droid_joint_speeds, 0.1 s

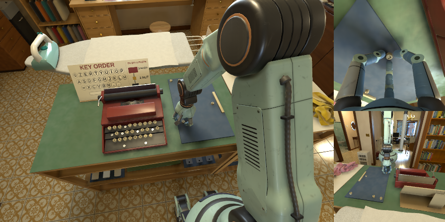R joints -8 31 116 -3 26 -14, 416 62 845, 0 0 -100, 91 41 0, 24, tips 0 -20 147, 17 10 146, -18 10 147. Torso joints 277. Base. Head -8 56. Camera 43 200 1515, 55 -8 -83, -14 -99 0

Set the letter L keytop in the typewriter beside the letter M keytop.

[0.00, 0.00, 0.00, 0.00, 0.00, 0.00, 0.88, 0.000, 0.047, 0.002, -0.037, -0.019, 0.002, 0.042, -0.030, 0.006, 0.000, 0.000, 0.000, 0.00, 0.00, 0.00]
